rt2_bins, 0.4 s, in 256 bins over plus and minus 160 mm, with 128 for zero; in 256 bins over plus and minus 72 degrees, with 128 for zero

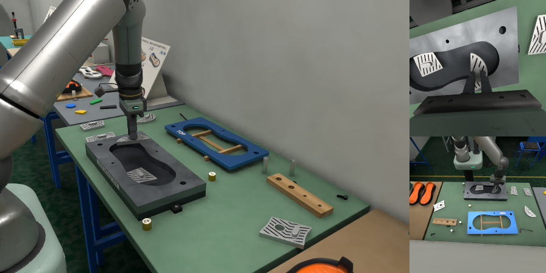R 458 333 95, 0 0 -100, 19 98 0, 12. Base. Camera 53 -564 538, 55 72 -42, 80 -59 4

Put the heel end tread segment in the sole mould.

0 118 154 116 128 129 142 254 128 128 128
